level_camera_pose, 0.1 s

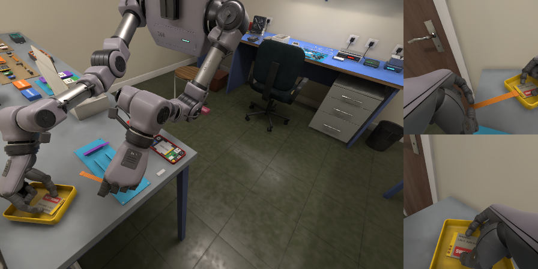R -386 501 252, 41 91 -12, -38 5 -92, 17, tips 14 24 124, 22 68 126, 5 44 67, -12 41 60, -28 40 53. L -193 430 266, -37 93 4, 10 0 99, 1, tips 16 -36 108, 22 -57 110, 5 -46 62, -12 -43 56, -28 -41 51. Base. Camera 521, 5 67 74, 100 -8 0
R404625313541591488462505408017t500500500i500500500m500500500r500500500l500500500 L452608316463593504510500599001t500500500i500500500m500500500r500500500l500500500 B500500500

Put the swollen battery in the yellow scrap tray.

R404625313541591488462505408021t500498500i500504500m500500507r500498506l500499505 L452608316463593504510500599000t501495498i500505497
